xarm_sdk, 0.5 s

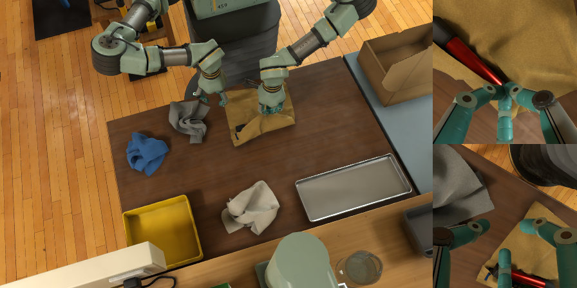R 361 -152 867, 0 1 -100, 3 100 1, 44, tips 0 -30 147, 26 15 147, -26 15 146. L 460 15 855, 0 0 -100, -99 17 0, 0, tips 0 7 148, 3 -5 145, -7 -4 148. Base. Camera 1037 -252 1953, -42 5 -91, 27 96 -7
right.set_servo_cartesian([360.8, -151.8, 867.2, 179.5, 0.0, 178.3])
right.set_gripper_position(265)
right.move_thumb(0.0, -30.1, 146.9)
right.move_index(26.0, 15.2, 146.6)
right.move_middle(-26.2, 15.0, 146.4)
left.set_servo_cartesian([459.9, 15.0, 855.3, 180.0, 0.1, -99.6])
left.set_gripper_position(0)
left.move_thumb(0.0, 7.4, 148.1)
left.move_index(2.8, -5.0, 145.1)
left.move_middle(-6.8, -3.9, 147.9)
base.move(0.0, 0.0, 0.0)

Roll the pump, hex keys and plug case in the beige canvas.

right.set_servo_cartesian([354.6, -144.4, 865.8, 179.7, 0.1, 201.6])
right.set_gripper_position(263)
right.move_index(26.4, 14.7, 146.6)
right.move_middle(-25.9, 14.9, 146.3)
left.set_servo_cartesian([449.3, 15.1, 841.9, 180.0, 0.1, -99.6])
left.set_gripper_position(184)
left.move_thumb(0.0, -19.0, 131.1)
left.move_index(-20.6, 11.9, 124.3)
left.move_middle(23.6, 14.0, 122.0)
base.move(0.1, 0.0, 0.0)
